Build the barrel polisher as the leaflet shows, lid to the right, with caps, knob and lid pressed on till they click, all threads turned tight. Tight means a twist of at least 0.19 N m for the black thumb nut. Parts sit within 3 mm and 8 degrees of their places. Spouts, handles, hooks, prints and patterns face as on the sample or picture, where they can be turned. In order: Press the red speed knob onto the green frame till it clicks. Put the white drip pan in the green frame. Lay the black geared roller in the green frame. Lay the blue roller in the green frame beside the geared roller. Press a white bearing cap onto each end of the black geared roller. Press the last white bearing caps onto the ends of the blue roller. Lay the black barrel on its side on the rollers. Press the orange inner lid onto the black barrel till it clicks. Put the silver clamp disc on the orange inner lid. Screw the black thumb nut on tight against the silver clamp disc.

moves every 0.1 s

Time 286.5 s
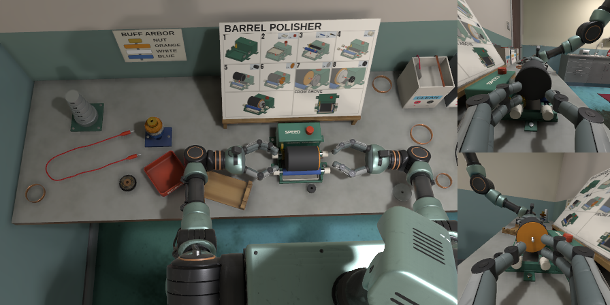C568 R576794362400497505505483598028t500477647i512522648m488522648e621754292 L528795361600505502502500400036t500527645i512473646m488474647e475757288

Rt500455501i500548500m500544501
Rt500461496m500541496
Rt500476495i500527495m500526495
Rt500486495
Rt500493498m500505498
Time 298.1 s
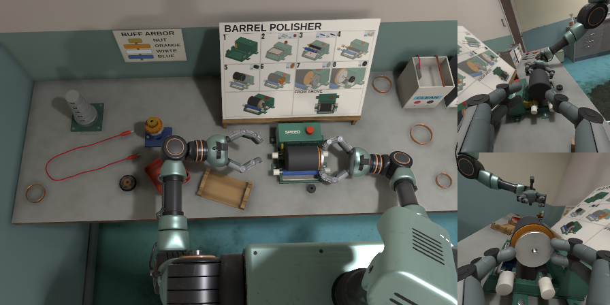C568 R564795362401496511511463592048t500466631i512531632m488531632e614757287 L514775360596525509502529404036t500527645i512473646m488474647e462758275

hold
Rt500503499i500498499m500497499
Rt500501500i500499500m500499500
Rt500498502i500502502m500502502
Ri500502503m500502503
Rt500499502i500502503
hold
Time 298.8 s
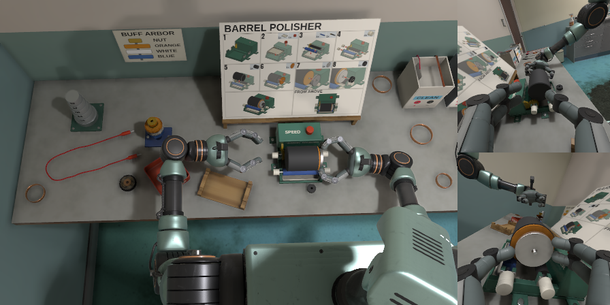C568 R564795362401496510511463592052t500464634i512534635m488534634e614757287 L514775360596525509502529404036t500527645i512473646m488474647e462758275

R504499499m500500501
R513499499
R519499500t500499500
R521499499
R516499499i500501500m500501500
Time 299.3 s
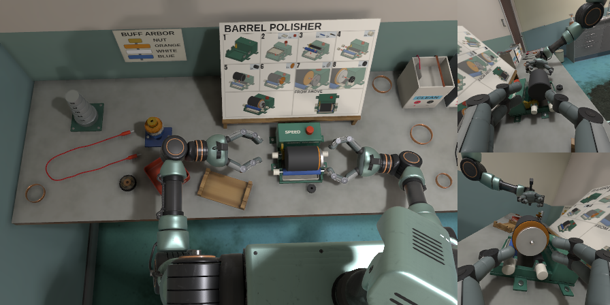C568 R572795362401496511511463592053t500464634i512534635m488534635e618756289 L514775360596525509502529404036t500527645i512473646m488474647e462758275

R507499499
hold
Ri500501500m500501500
Rm500501500
hold
Ri500501500
Rt500495504i500506504m500506504
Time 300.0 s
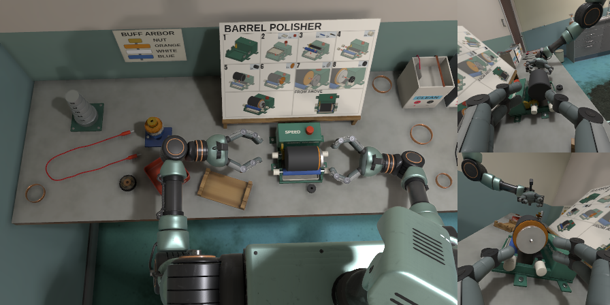C568 R572795362401496511511463592055t500463634i512535635m488535635e619755289 L514775360596525509502529404036t500527645i512473646m488474647e462758275

R500499499t500483510i500518510m500518510
Rt500472512i500527512m500528512
Rt500470507i500531507m500531507
Rt500480503i500519503m500519503
Rt500488499i500512499m500511499
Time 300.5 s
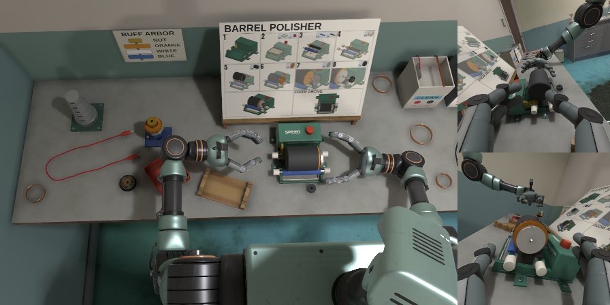C568 R572795362401496510511463592123t500430646i512570647m488570647e619755289 L514775360596525509502529404036t500527645i512473646m488474647e462758275

Rm500504500
hold
Ri500501500m500501500
R500498498500500499500t500505500i500495500m500495500
R500495495499500497500t500513500i500487500m500488500
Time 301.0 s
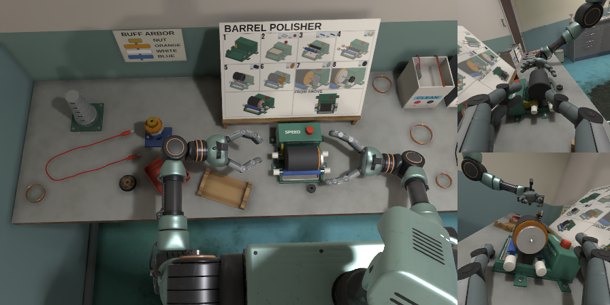C568 R572795362401497511511463592126t500428646i512571647m488571647e619756289 L514775360596525509502529404036t500527645i512473646m488474647e462758275

R499491491499501495500m500489500
R498486486498502492500t500510500i500489500m500489500
R497482481497502489500t500507500i500488500m500489500
R495480478496503488500t500505500i500488500m500489500
R493479476496503487500t500505500i500488500m500489500
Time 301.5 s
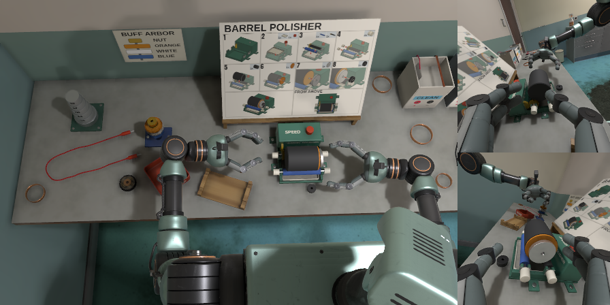C568 R571787353402517514508467594093t500443646i512551647m488553647e624758270 L514775360596525509502529404036t500527645i512473646m488474647e462758275

R490478473496503485500t500506500i500488500m500489500
R486479469496504484500t500507500i500488500m500489500
R483480465495504484500t500508500i500488500m500489500
R481482463494505484500t500509500i500488500m500489500
R480483461494505483500t500509500i500489500m500488500
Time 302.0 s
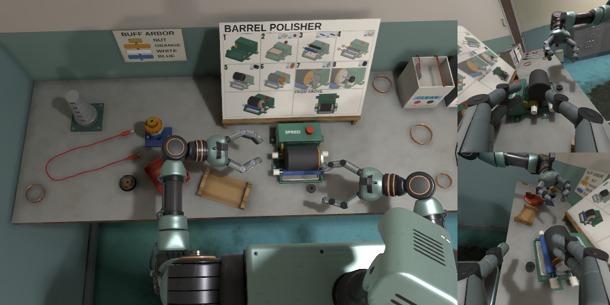C568 R564779337412544518506473596069t500452646i512536647m488539647e625756248 L514775360596525509502529404036t500527645i512473646m488474647e462758275

R482483461494505484500t500509500i500495500m500494500
R486485465495505486500t500509500i500496500m500494500
R491488472496505489500t500511500
R495492481497503492500t500501500
R498496490498501496500t500504499i500495499m500494499
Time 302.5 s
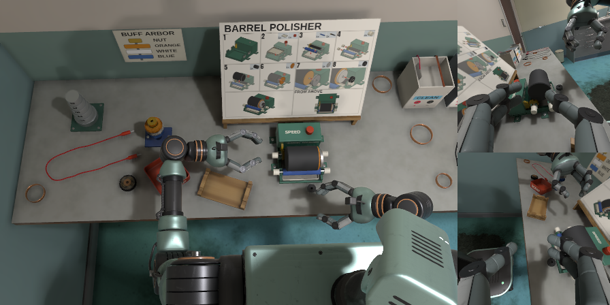C568 R557772320428566521510480597048t500464646i512529647m488530647e603756232 L514775360596525509502529404036t500527645i512473646m488474647e462758275

Ri500499500m500499500
Rt500506499i500498499m500497499
Rt500503500i500502500m500501500
Ri500499500m500499500 B500500501
Rt500502500i500502500m500502500 B500501508
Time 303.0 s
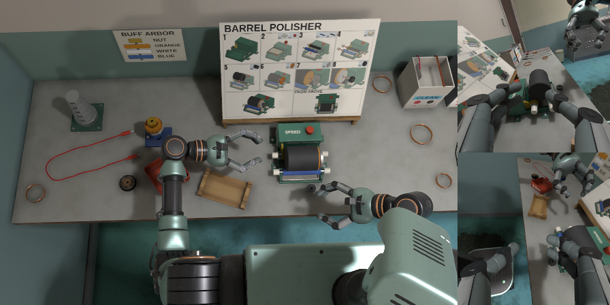C568 R557772320428566521510480598042t500468645i512528646m488527647e601755232 L514775360596525510502529404036t500527645i512473646m488474647e462758275

B500503523
Ri500501500 B500506539
B499508552
B499509562
B499509568
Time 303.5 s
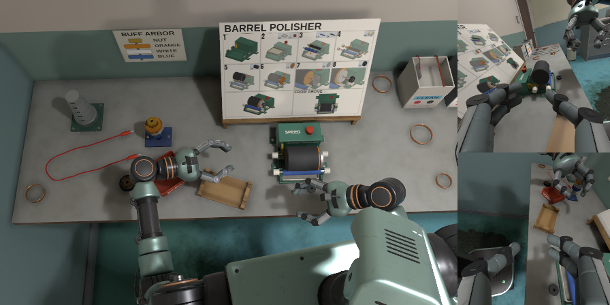C568 R542772322425566509494480598042t500470645i512529646m488529647e599755241 L493775354594525524517529406036t500527645i512473646m488474647e455758262

B499510569
B499509565
B499508559
B499507550
B500505537
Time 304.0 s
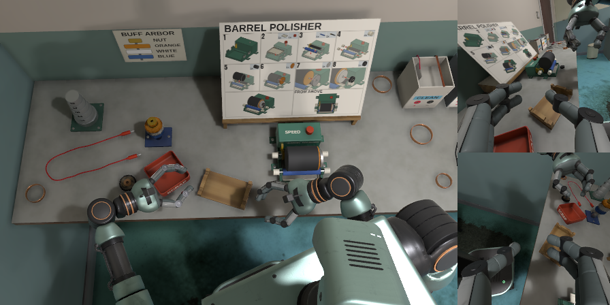C568 R518772318426566490470480593042t500470645i512529646m488529647e594755253 L462775337585525547540529413036t500527645i512473646m488474647e448758240

B500502519
hold
hold
hold
hold
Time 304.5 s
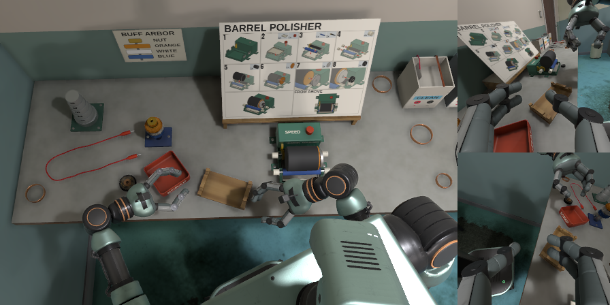C568 R517772318426566489468480593042t500470645i512529646m488529647e593755255 L461775336584525549541529414036t500527645i512473646m488474647e448758237

hold
R505504502504494497500
R512510506508487493500
R520516511512481490500
R526520515514476487500
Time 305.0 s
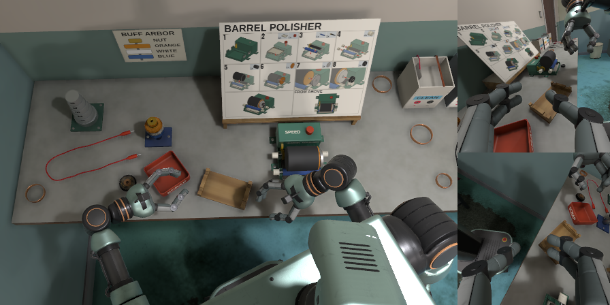C568 R523778321437576483446473580042t500470645i512529646m488529647e596757263 L460775336584525549541529414036t500527645i512473646m488474647e448758237

R529521516515474486500
R530521516515473486500
R531520517515472486500
R531520518515472486500
R533520519515471486500
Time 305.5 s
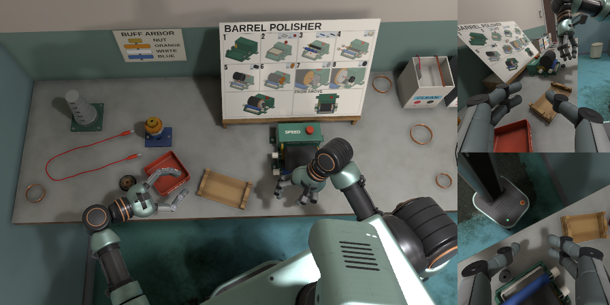C568 R540791331469594483409476533042t500470645i512528646m488529646e598759276 L460775336584525549541529414036t500527645i512473646m488474647e448758237

R534520519515471486500
R534519519514472486500
R533518519514472486500
R527514515511477489500
R520511511508482491500
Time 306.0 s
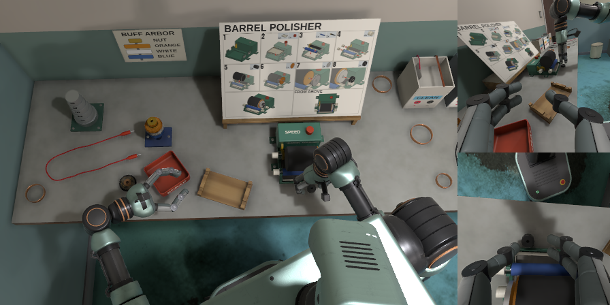C568 R557800342497600497402497482042t500470645i512528646m488529646e599759277 L460775336584525549541529414036t500527645i512473646m488474647e448758237

R511506506505490495500
hold
hold
hold
R500503499
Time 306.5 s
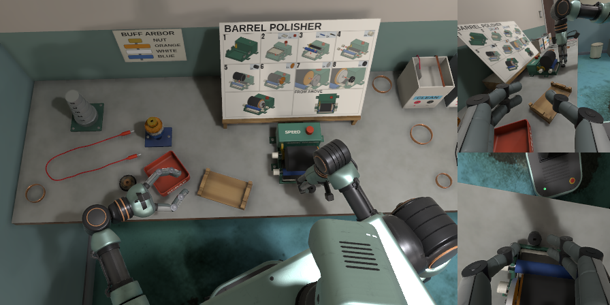C568 R559801343500600500403500477042t500470645i512528646m488529646e599759276 L460775336584525549541529414036t500527645i512473646m488474647e448758237

R499508499t500502500i500498500m500498500
R499514499t500503500m500497500
R500518499t500502500m500498500
R500514499t500504499i500497499m500496499
R500508499t500500501i500500501m500500501
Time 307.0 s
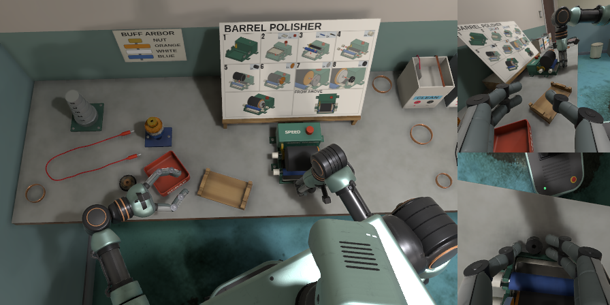C568 R558809343500600500403500477035t500473645i512526646m488526646e597759274 L460775336584525549541529414036t500527645i512473646m488474647e448758237

R501504499m500500501
Ri500501501
Rt500499500m500501500
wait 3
Rt500505500i500495500m500495500
hold
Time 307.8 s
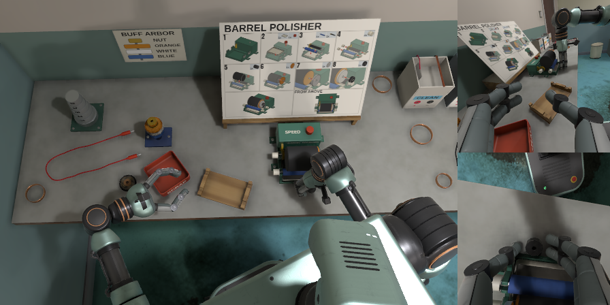C568 R558810343500600500403500477037t500473646i512526647m488526647e597759273 L460775336584525549541529414036t500527645i512473646m488474647e448758237

Rt500505500i500495500m500495500
Rt500505500i500495500m500495500
Rt500505500i500495500m500495500
Rt500505500i500495500m500495500
Rt500505500i500495500m500495500
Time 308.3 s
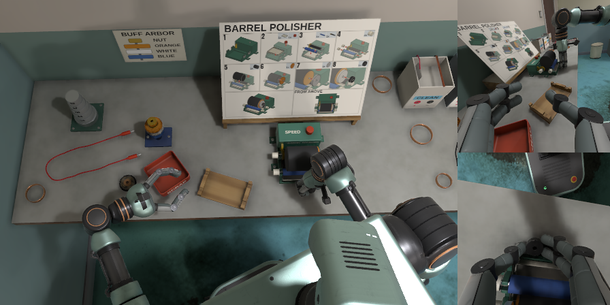C568 R558810343500600500403500477021t500480646i512519647m488519647e597759273 L460775336584525549541529414036t500527645i512473646m488474647e448758237

Rt500501500i500495500m500494500
Rt500502499i500499499m500498499
Rt500507497i500495498m500495498
Rt500514494i500492496m500492496
Rt500517494i500489496m500489496
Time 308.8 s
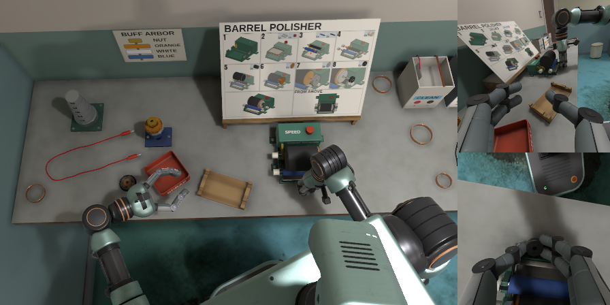C568 R558810343500600500403500477017t500482645i512517646m488517646e597759273 L460775336584525549541529414036t500527645i512473646m488474647e448758237

R500497499t500515494m500489496
R500495499i500489496
R499489499499501500500
R498481499498502501500
R493478499496503504500
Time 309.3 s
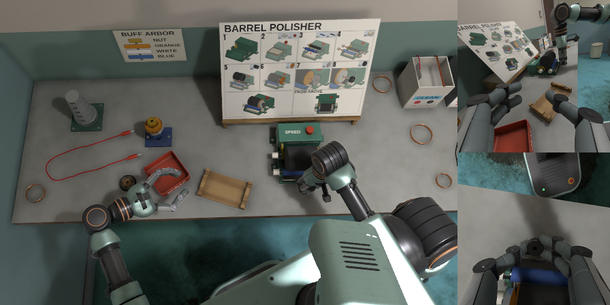C568 R558805342499600499402499478017t500483645i512517646m488517646e597759275 L460775336584525549541529414036t500527645i512473646m488474647e448758237

R486479497492505508500
R481482497488507510500
R478485498486508511500
R477488499485509512500
R477489500485509512500
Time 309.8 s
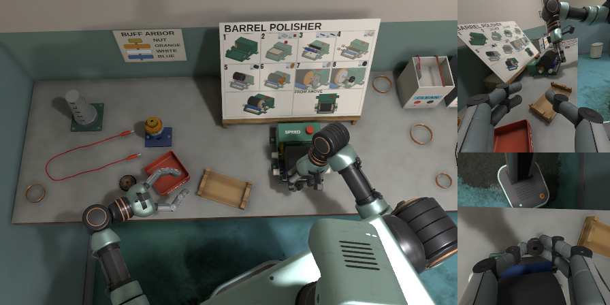C568 R546796341478595476403476496017t500483645i512517646m488517646e599759288 L460775336584525549541529414036t500527645i512473646m488474647e448758237

R477488502485509512500
R477487504485509512500
R477487505485509512500
R476487506484509512500
R476487507484509511500
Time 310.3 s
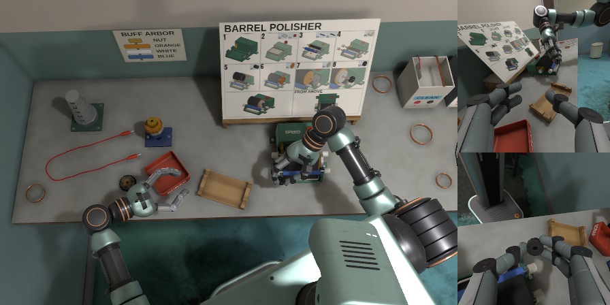C568 R533789343455579459411460519017t500483645i512517646m488517646e598758299 L461775336584525549541529414036t500527645i512473646m488474647e448758237

R477487507484509511500
R478488506485509511500
R478488507485509511500
R478487508485509511500
R478488508485509511500
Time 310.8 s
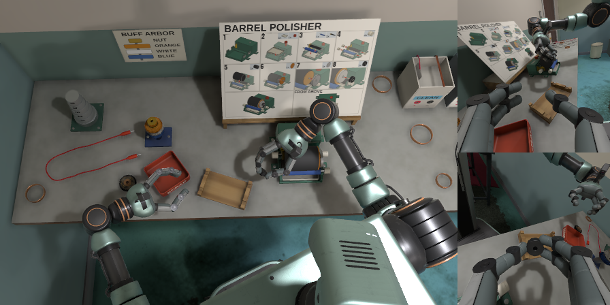C568 R519781348432551448427453549017t500483645i512517646m488517646e593757306 L461775336584525549541529414036t500527645i512473646m488474647e448758237

R478488508484509512500
R478488508484509511500
R478487508485509511500
R478487508485509511500
R480489507485509510500
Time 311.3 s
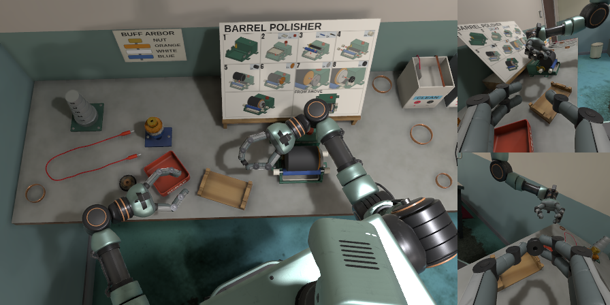C568 R506774353416519450447458574017t500483645i512517646m488517646e587757309 L460775336584525549541529414036t500527645i512473646m488474647e448758237

R480489507485508510500
R483491506488507509500
R488493504492505506500
R494495501495503503500
R499498500
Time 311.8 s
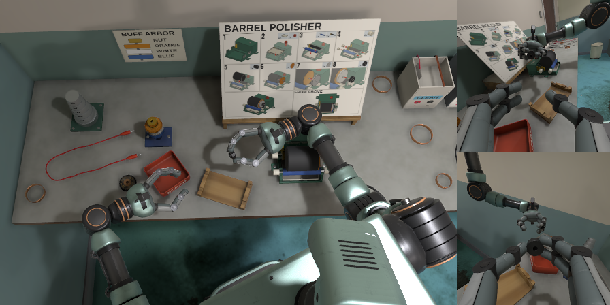C568 R499770356410501456459466585017t500483645i512517646m488517646e582758309 L460775336584525549541529414036t500527645i512473646m488474647e448758237

hold
hold
B500499499
B500497492
B499491477
R502499499500500501500 B497485461
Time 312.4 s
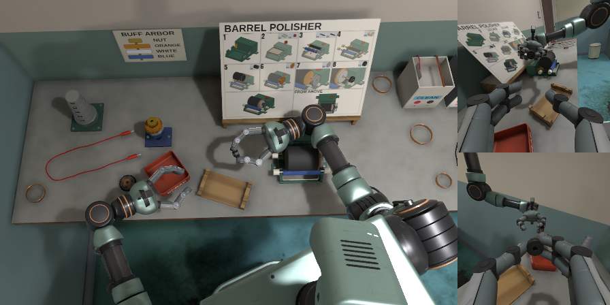C568 R503770357409501459461467586017t500483645i512517646m488517646e586758308 L464775339585524546539529413036t500527645i512473646m488474647e449758240

R504499500 B496480449
B496476439
B495473432
B494473431
B495474434
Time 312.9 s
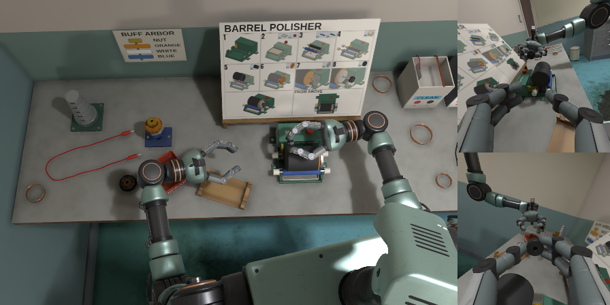C568 R545770364402500481482466593017t500483645i512517646m488517646e612758296 L502775355594525525517529406036t500527645i512473646m488474647e464758262

B496477440
B497481451
B497486463
B498493480
hold
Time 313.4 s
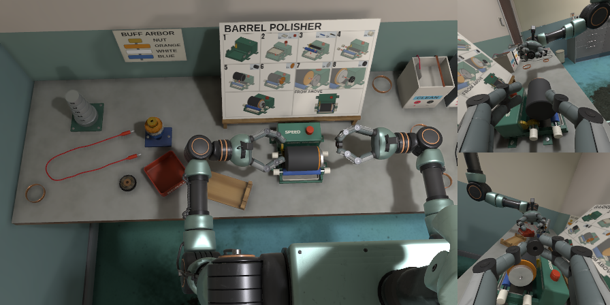C568 R575770362400500498498466594017t500483645i512517646m488517646e629758285 L531775360596525509502529404036t500527645i512473646m488474647e478758275

Rm500488495
hold
hold
hold
hold
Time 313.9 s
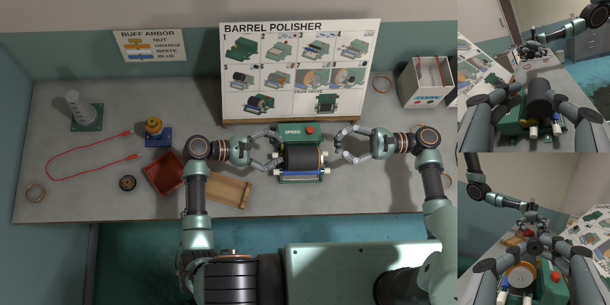C568 R573770362400500498498466594016t500483645i512516646m488516646e629758285 L530775360596525509502529404036t500527645i512473646m488474647e477758275

hold
hold
hold
R501511499 L501510498
R503526499 L503523498t500505500i500496500m500495500
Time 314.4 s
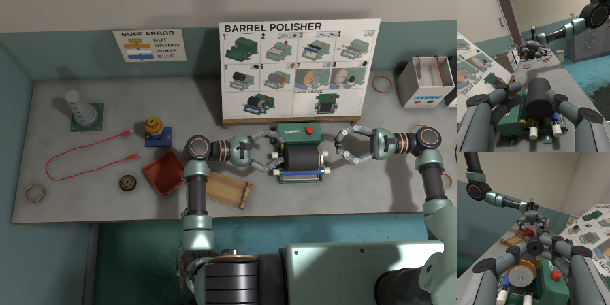C568 R573772362400500498498466594016t500483645i512516646m488516646e629758285 L530776360596525509502529404036t500527645i512473646m488474647e478758275

R503540499500501501500 L507534498t500513500i500487500m500487500
R502548498 L512537499t500521500i500479500m500479500
R499542497 L520527501t500520500i500480500m500480500
R498532497 L528517502
R499516497501501499500 L532510502
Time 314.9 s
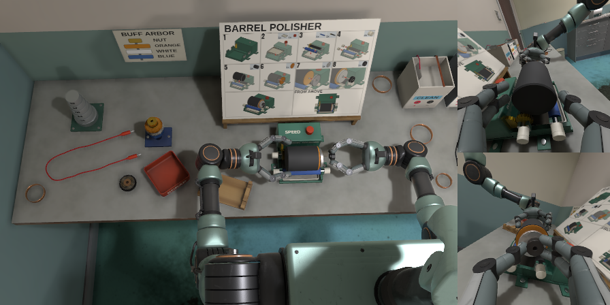C568 R574794362400498499499466594016t500483645i512516646m488516646e626755293 L539792361597524509502529404080t500549645i512452647m488452647e487759277

R500505498 L531507501
R500500498 L526505501
L517503501
L508502500
hold
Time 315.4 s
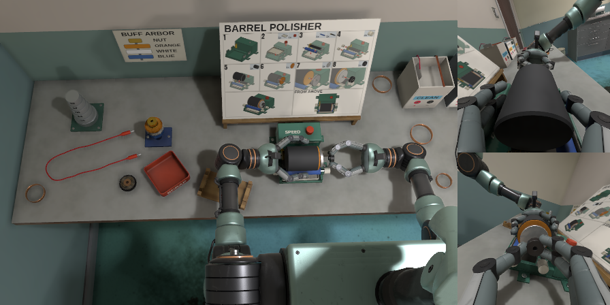C568 R574795361400499500500466594016t500483645i512516646m488516646e626755293 L551795362596525509502529404084t500551645i512450646m488450647e496760279

hold
hold
R499499499 Lt500493500i500505500m500504500
R498499499500499501500 L499498499m500505500
R495499499 Li500505500
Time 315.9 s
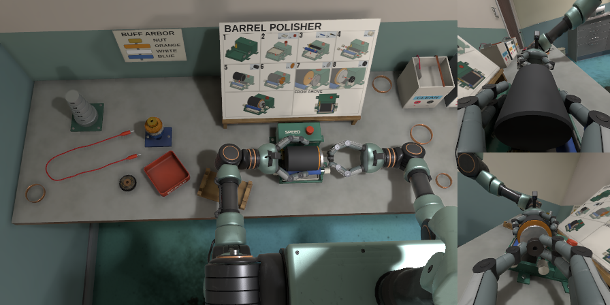C568 R573795361400498499499466594016t500483645i512516646m488516646e626755294 L551795362596525509502529404075t500546645i512454646m488454647e496760279

R492499499 Lt500498500i500505500m500505500
R490498499 Lt500504500i500505500m500505500
R491498499 Li500505500m500505500
R492499499 Li500505500m500505500
R494499499 Lt500499500i500501500m500500499
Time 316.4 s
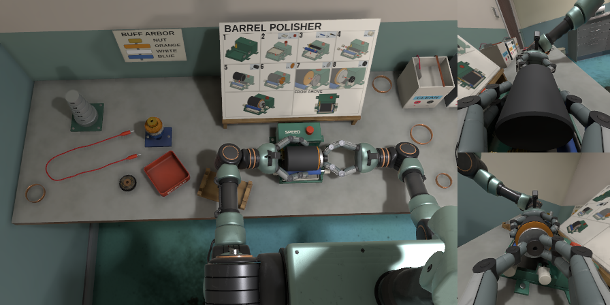C568 R568795362400498499499466594016t500483645i512516646m488516646e623756294 L550795362596525510502529404073t500549645i512459646m488459647e496760279

R496499499 Lt500486499i500509499m500509499
Rt500511496i500491497m500490497 Lt500472496i500519497m500518497
Rt500512496 Lt500465492i500526495m500526495
Rt500513495m500489496 Lt500467493i500526495m500526495
Ri500490497 Lt500466492i500529494m500529494
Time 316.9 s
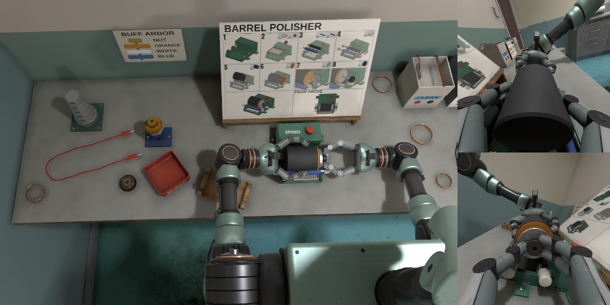C568 R568795362400498499499466594017t500483645i512516646m488516646e623756294 L550795362596525510502529404067t500543645i512459646m488460646e496760279

Lt500466492
R499498499t500514494 L501499499i500529494
Ri500490496
hold
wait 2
R499495499493499499500 L502495499
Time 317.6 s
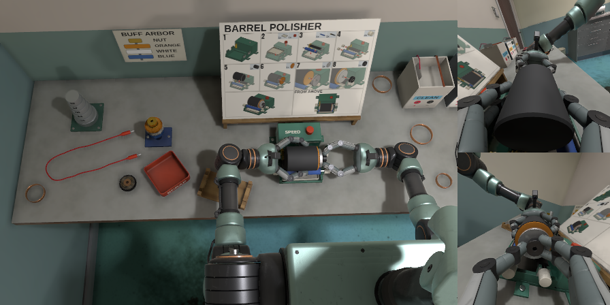C568 R568795362400499499499466594016t500483645i512516646m488516646e623756294 L550795362596525510502529404066t500544645i512460646m488460646e496760279

R500490499485499499500 L502491499
R501487499483499499500 L502488499
R500487499483500499500 L502487499
R500488499483500499500 L502488499
R500490499480500500500 L501491499
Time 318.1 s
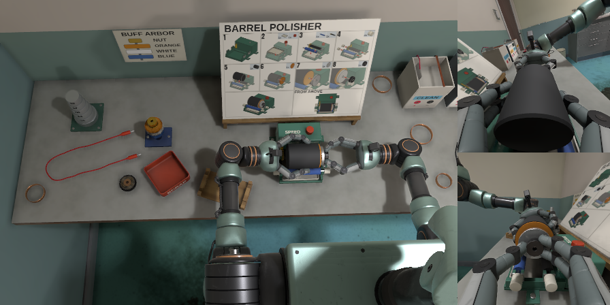C568 R569790362400500498498495600016t500483645i512516646m488516646e624757290 L551790362596525510502529404066t500544645i512460646m488460646e496760278

R499494499468500500500 L501495499
R499497500454500500500
R499498500448500499500
R499498500448500499500
R499498500446500499500
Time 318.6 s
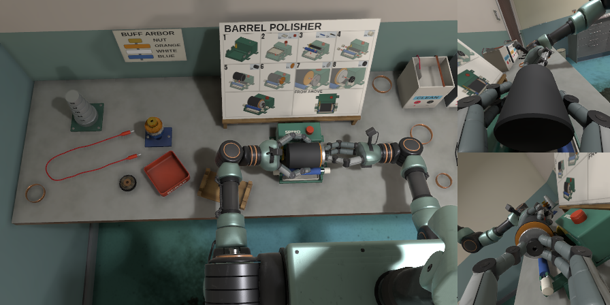C568 R569789362400500498498569572016t500483645i512516646m488516646e624757290 L551789362596525510502529404066t500544645i512460646m488460646e496760278

R500498500447500499500
R500499500447500499500
R500499500447500499500
R499499500446500499500
R499499500447500499500
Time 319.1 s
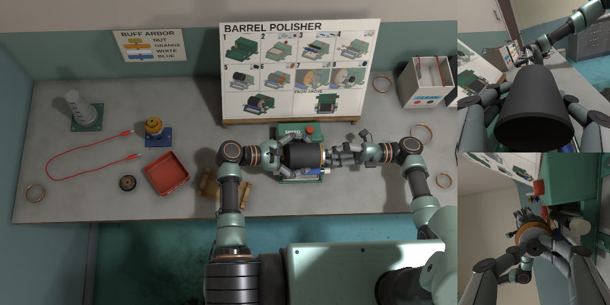C568 R569789362400500498500598479016t500483645i512516646m488517646e624757290 L551789362596525510502529404066t500544645i512460646m488460646e497760278

R500499500448500499500
R500500499446500499500
R500500499446501499500
R500500499447500499500
R500500499446500499500
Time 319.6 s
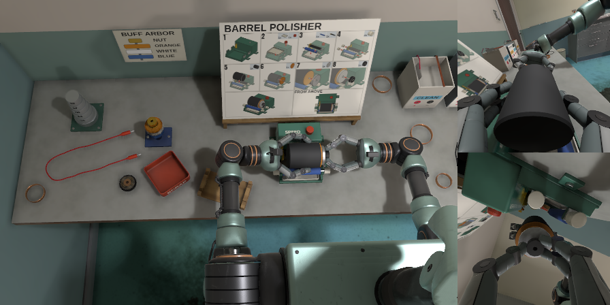C568 R569789363400500498502536407016t500483645i512516646m488517646e624757291 L551789362596525510502529404066t500544645i512460646m488460646e497760278

R500499499450500499500
R500499498470500499500
hold
R500499499498500500500
hold
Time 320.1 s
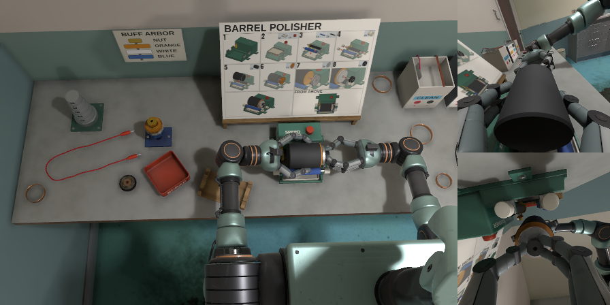C568 R569789362400500498502489401016t500483645i512516646m488517646e624757291 L551789362596525509502529404066t500544645i512460646m488460646e497760278

hold
R500499499499500500500t500510496i500492497m500491497
Rt500504499i500497499m500497499
R499499499503500500500t500499500i500501500m500501500
R499499499510500500500t500498500i500502500m500502500
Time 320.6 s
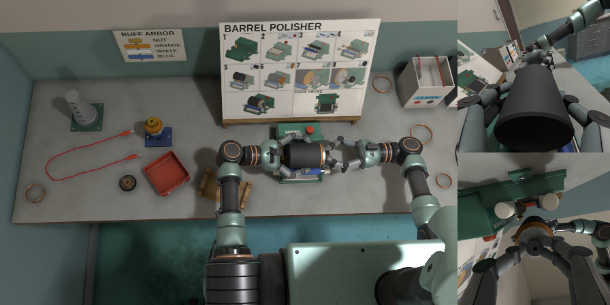C568 R569789363400500498502489401018t500482645i512517646m488517646e624757291 L551789362596525509502529404066t500544645i512460646m488460646e497760278

R500498499526500500500t500497500i500503500m500503500
R500498498542500501500t500496500i500504500m500504500
R500499498550500501500t500495500i500505500m500506500
R500499498552500501500i500504500
R500498498552500501500m500502500
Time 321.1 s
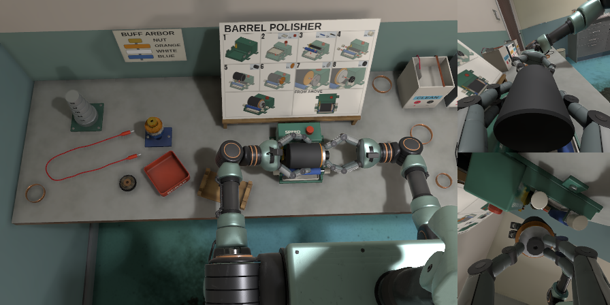C568 R569789362400500498502559419030t500476645i512523646m488523646e624757291 L551789362596525509502529404066t500544645i512460646m488460646e497760278

R500498498552500501500i500501500 L500498499
R500499499551500501500
R500499499552500501500
R500499498551500501500
R500499498552500501500
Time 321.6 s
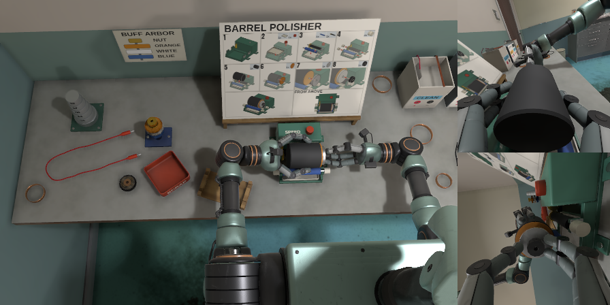C568 R569789362400500498500600504031t500475645i512524646m488523646e624757290 L551789362596525509502529404066t500544645i512460646m488460646e497760278

R500499498551500501500
R500499499552500501500
R500499499551500501500
R500499499552500501500
R500499498552500501500
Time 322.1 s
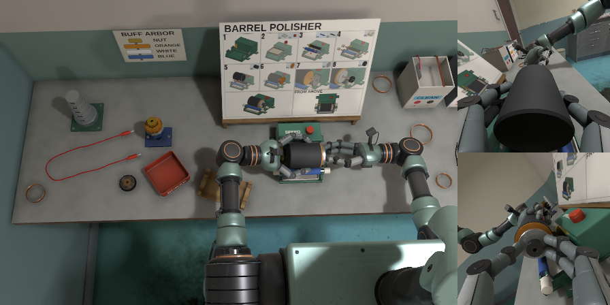C568 R569789362400500498498555584031t500475645i512524646m488523646e624757290 L551789362596525509502529404066t500544645i512460646m488460646e497760278

R500500498552500501500
R500500499551500501500
R500499499551499501500
R500499499552499501500
R500500499551500501500
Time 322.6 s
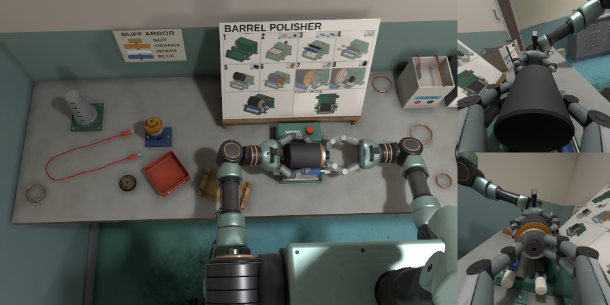C568 R569789362400500497497462592031t500475645i512524646m488523646e624757291 L551789362596525509502529404066t500544645i512460646m488460646e497760278

R499500499551500501500
R499499499551500501500
R500499499551500501500
R500499499551500501500
R500499500551500501500
